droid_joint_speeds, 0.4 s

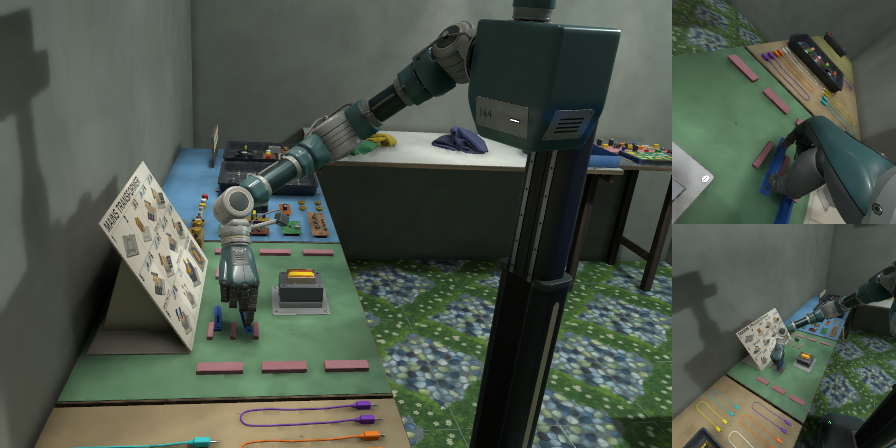R joints 36 39 -55 66 93 -56 -77, 527 -179 44, 1 0 -100, 20 98 0, 27, tips 15 18 125, 15 75 125, 6 44 67, -10 41 60, -21 40 55. Torso joints 870. Base. Camera 898 802 644, -47 -81 -35, -88 48 7

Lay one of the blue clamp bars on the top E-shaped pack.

[-0.37, 0.81, -0.01, 1.23, -0.73, 0.80, 2.00, 0.87, 0.000, 0.000, 0.000, 0.000, 0.000, 0.000, 0.000, 0.000, 0.000, 0.000, 0.000, 0.000, 0.000, 0.000, 0.000, 0.000, 0.000, 0.000, 0.000]
